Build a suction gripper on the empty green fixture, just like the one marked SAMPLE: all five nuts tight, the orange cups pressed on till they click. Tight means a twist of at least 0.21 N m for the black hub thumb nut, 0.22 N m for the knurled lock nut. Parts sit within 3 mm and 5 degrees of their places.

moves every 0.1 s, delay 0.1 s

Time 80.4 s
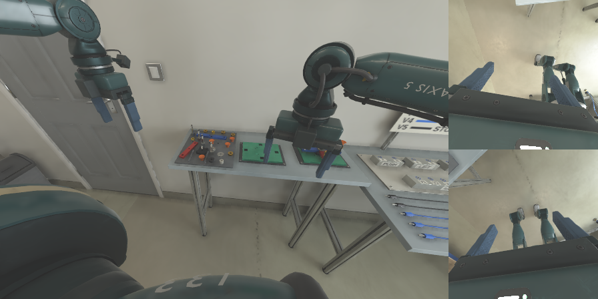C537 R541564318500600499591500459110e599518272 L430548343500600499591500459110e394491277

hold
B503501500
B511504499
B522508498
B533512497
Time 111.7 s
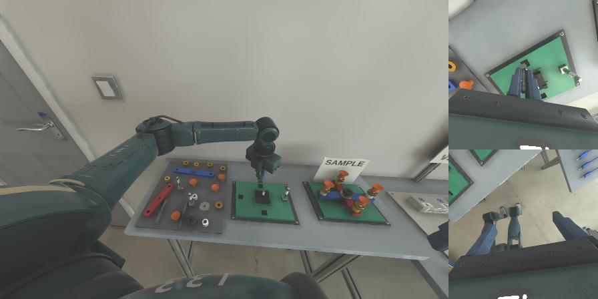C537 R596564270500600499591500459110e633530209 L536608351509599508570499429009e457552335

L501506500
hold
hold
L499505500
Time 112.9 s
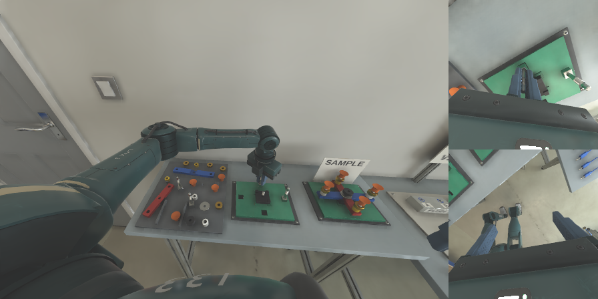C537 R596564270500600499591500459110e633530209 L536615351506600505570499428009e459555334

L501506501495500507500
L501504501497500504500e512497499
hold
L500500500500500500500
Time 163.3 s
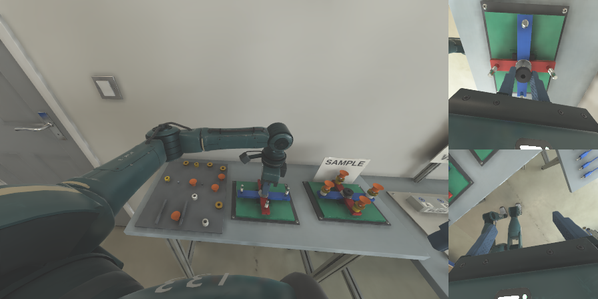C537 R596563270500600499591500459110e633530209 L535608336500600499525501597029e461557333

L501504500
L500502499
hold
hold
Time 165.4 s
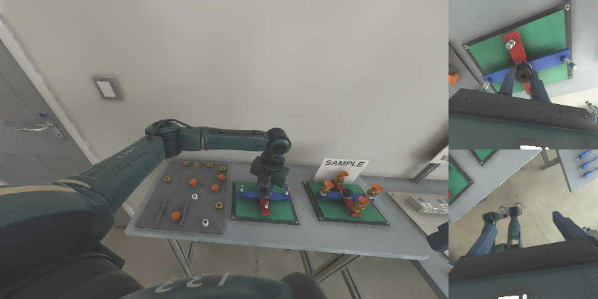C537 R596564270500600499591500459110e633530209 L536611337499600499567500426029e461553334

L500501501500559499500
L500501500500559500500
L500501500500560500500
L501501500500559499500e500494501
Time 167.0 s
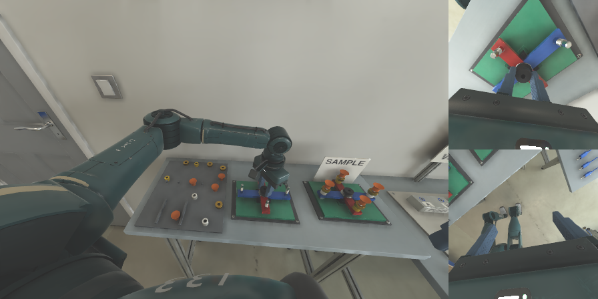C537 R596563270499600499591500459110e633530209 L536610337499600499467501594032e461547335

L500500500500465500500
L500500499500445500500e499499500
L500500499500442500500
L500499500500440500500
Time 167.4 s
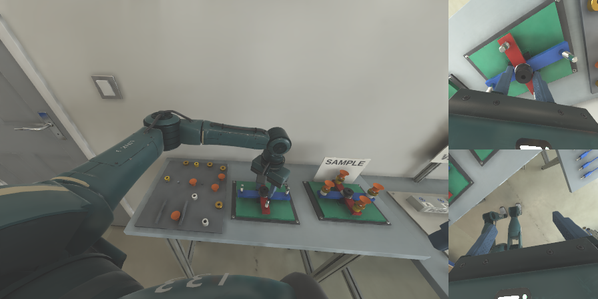C537 R596563270500600499591500459110e633530209 L536611336500600499415500553040e461548335

L500500500500441500500
L500500501500441500500e500500500
L500500500500440500500
L500500500500441500500
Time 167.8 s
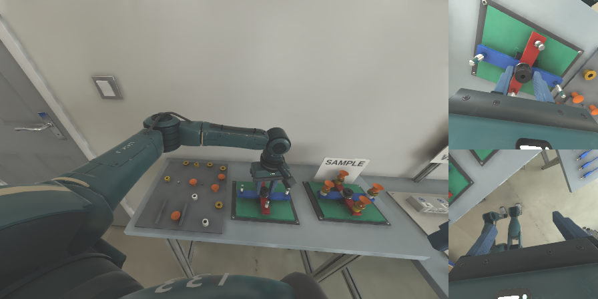C537 R596563270500600499591500459110e633530209 L536611337500600499403500477040e461549335

L500501500500441501500
L500501500500440501500e501503499
L500500500500441500500
L500500500500441500500
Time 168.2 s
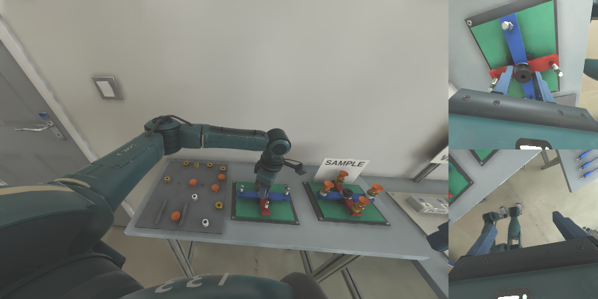C537 R596564270500600499591500459110e633530209 L536612337500600499467499405040e461551334

L500500500500440500500e500502500
L501500500500441500500
L500500500500441500500
L500500500499441500500e499502500
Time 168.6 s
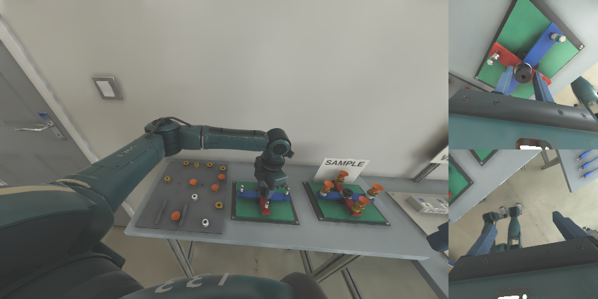C537 R596564270500600499591500459110e633530209 L536612336500600499554499416040e461553334

L500500500500441500500
L500500500500441500500
L500500500500441500500
L500500500500440500500e500504499
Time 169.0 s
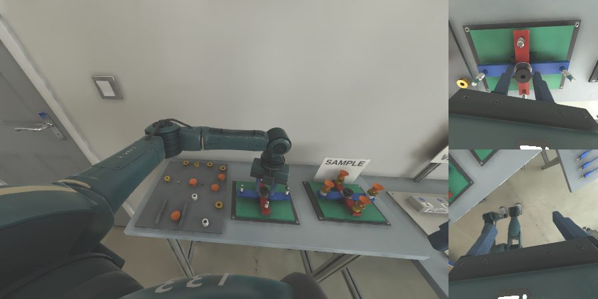C537 R596563270500600499591500459110e633530209 L536611336500600499598500479040e461553334

L500500500500441500500
L500500500500441500500
L500500500500442500500e501505499
L500500500500441500500
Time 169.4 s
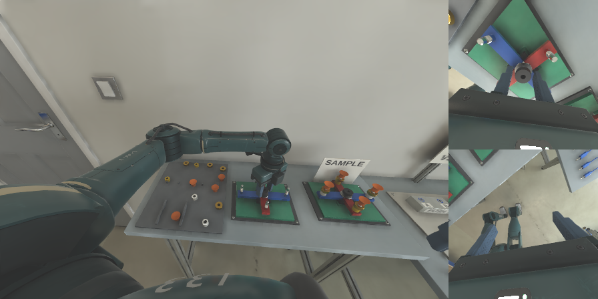C537 R596564270500600499591500459110e633530209 L536611337500600499570501571040e461557333

L500500500500449500460
L500500500500491500500e500500500
L500500500500536500500
L500500500500555500500
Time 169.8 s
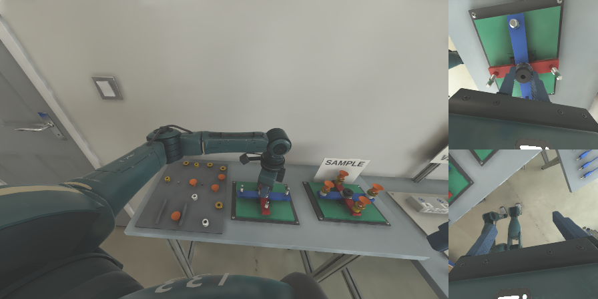C537 R596564270500600499591500459110e633530209 L536611336499600499549501587029e461558333

L500500500500559500500e500492502
L500500500500560500500
L500500500500559500500
L500500500500559500500
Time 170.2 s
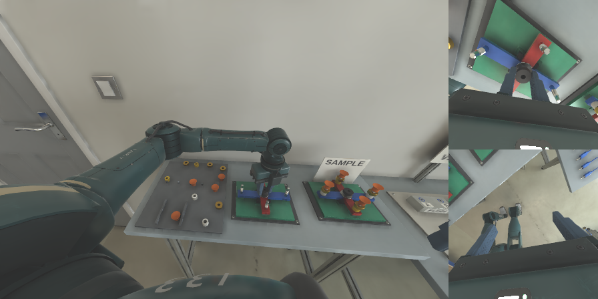C537 R596563270500600499591500459110e633530209 L536611336500600499600500506028e461554334

L500500500500559500500e500494501
L500500500500560500500
L500500500500559500500
L500500500500558500500
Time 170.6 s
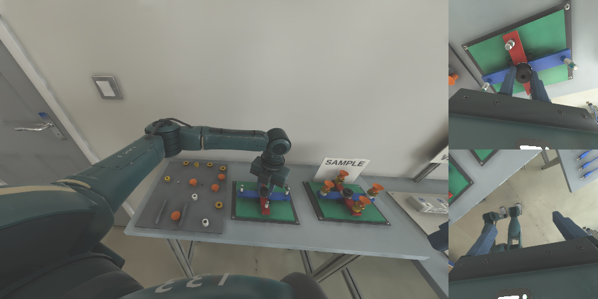C537 R596563270500600499591500459110e633530209 L536611336500600499567500426028e461553334

L500500500500559500500e500493501
L500500500500559500500
L500500500500560500500
L500500500500559500500
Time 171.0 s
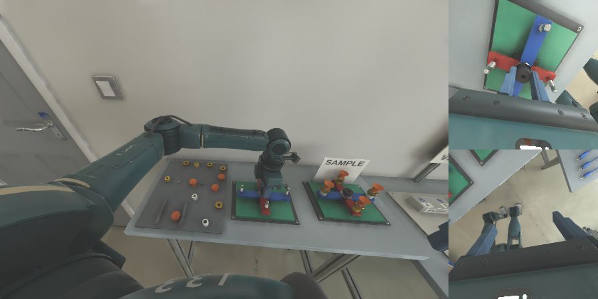C537 R596563270500600499591500459110e633530209 L536611336500600499484499401028e461551335

L500500500500559500500
L500500500500560500500e500494501
L500500500500560500500
L500500500500559500500
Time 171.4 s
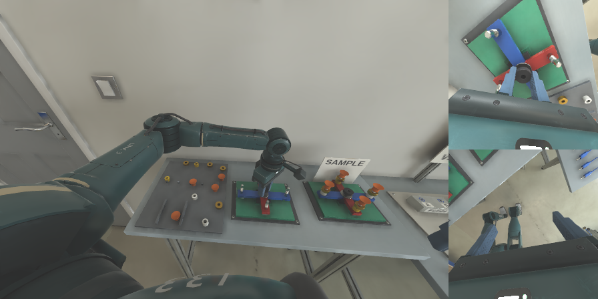C537 R596563270499600499591500459110e633530209 L536611336500600499419499441028e461549335

L500500500500560500500
L500500500500559500500e501496500
L500500500500559500500
L500500500500559500500
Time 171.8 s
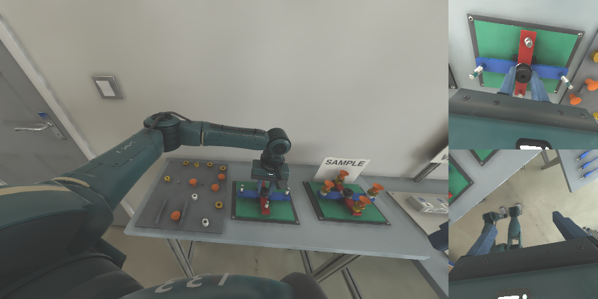C537 R596564270500600499591500459110e633530209 L536612336500600499407500538028e461548335

L500500500500559500500
L500500500500559500500e501497500
L500500500500555500500
L500500500500535500500
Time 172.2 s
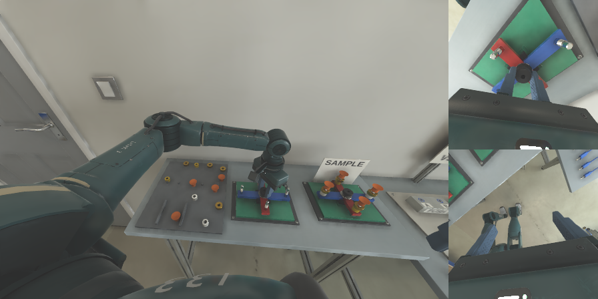C537 R596564270500600499591500459110e633530209 L536612336500600499469501595028e461548335

hold
hold
L500500500500500500500
hold
L500500500500496500512
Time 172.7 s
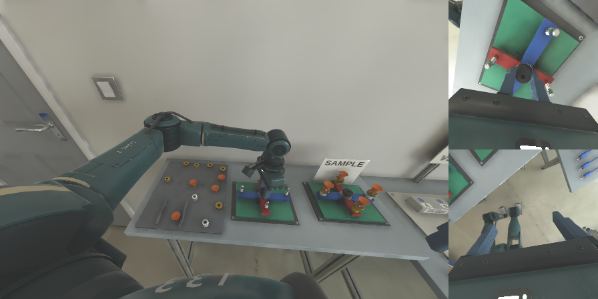C537 R596564270500600499591500459110e633530209 L536612336500600499480501598028e461548335

L500500500500475500500
L500500500500453500500e500501500
L500500500500443500500
L500500500500441500500e500501500
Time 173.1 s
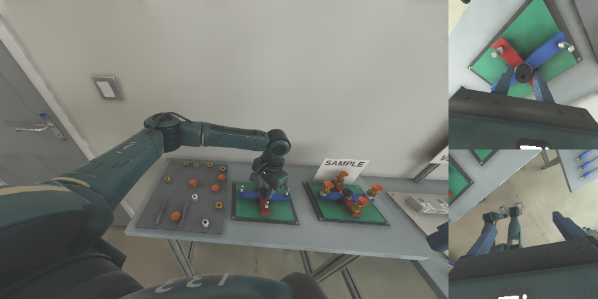C537 R596564270500600499591500459110e633530209 L536612336500600499429501570040e461549335

L500500500499441500500
L500500500500441500500
L500500500500440501500e500500500
L500500500500442500500
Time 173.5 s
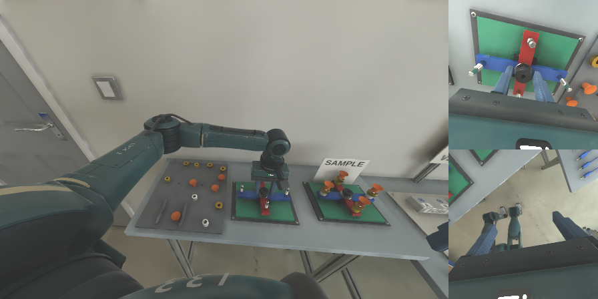C537 R596564270500600499591500459110e633530209 L536612336500600499400500499040e461550335

L500500501500441500500
L500500500500441500500
L500500500500441500500e500501500
L500500500499441500500
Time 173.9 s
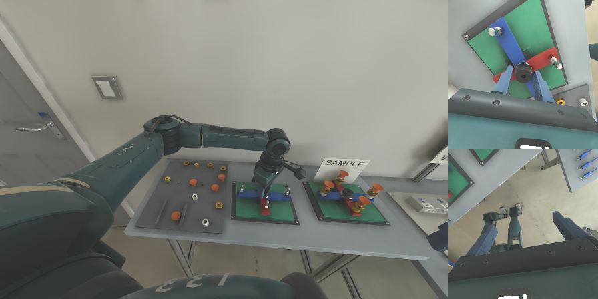C537 R596563270500600499591500459110e633530209 L536611336500600499448499415040e461550335

L500500500499441500500
L500500500500441501500e501503499
L500500500500442501500
L500500500500441500500e500501500
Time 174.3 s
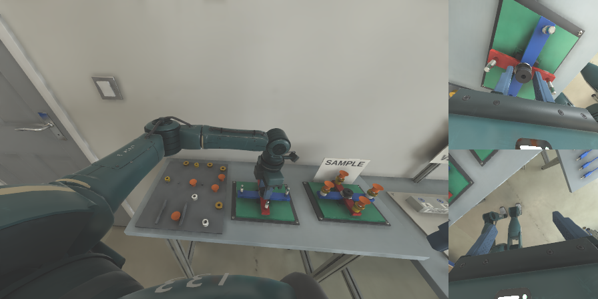C537 R596564270500600499591500459110e633530209 L536612337500600499534499406040e461552334

L500501500500441500500
L500500500500441500500
L500500500500440500500
L500500500500440500500e500504499
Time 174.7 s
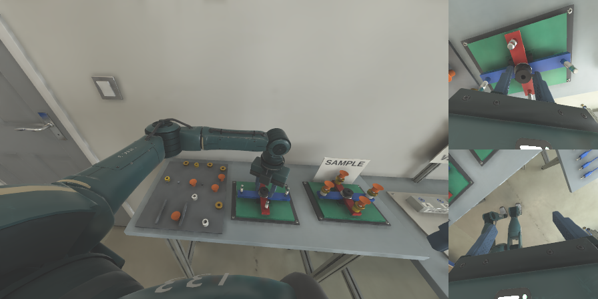C537 R596564270500600499591500459110e633530209 L535612337500600499595500468040e461554334

L501500500500441500500
L500500500500442500500
L500500500500442500500e500503500
L500500500500441500500
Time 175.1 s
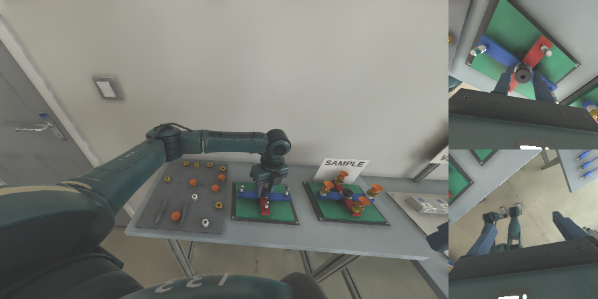C537 R596564270500600499591500459110e633530209 L536612337500600499590501544040e461556334

L500500500500441500500
L500500499500449500460
L500500500500490500500e500499500
L500500500500535500500
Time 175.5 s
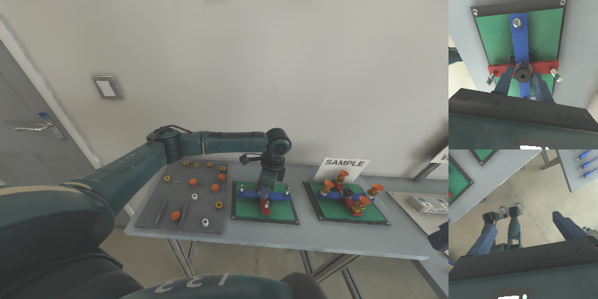C537 R596563270500600499591500459110e633530209 L536611336499600499541501591030e461557333

L500500500500556500500
L500500501500560500500
L500500501500560500500e499494501
L500500501500558500500
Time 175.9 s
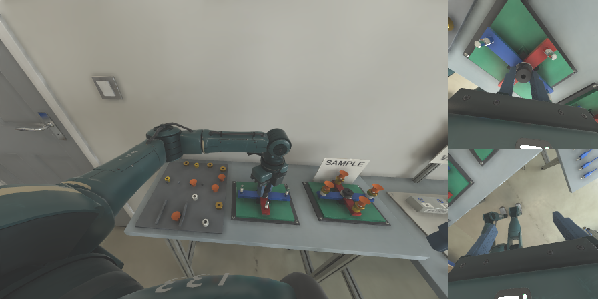C537 R596564270500600499591500459110e633530209 L536612336499600499592501539029e461556334

L500500501500559500500
L500500501500560500500e500492502
L500500501500560499500
L500500501500560499500
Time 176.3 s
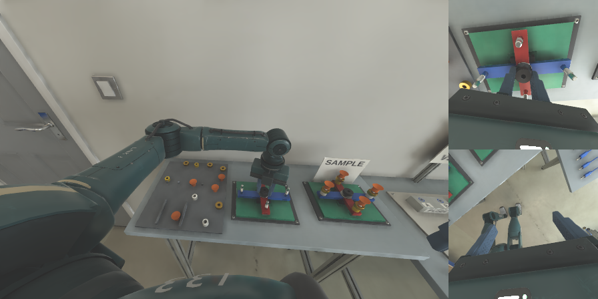C537 R596563270499600499591500459110e633530209 L536611336500600499582499443029e461552334

L500500501500559500500
L501500500500559500500e501496500
L501500500500559499500
L501500500500559499500
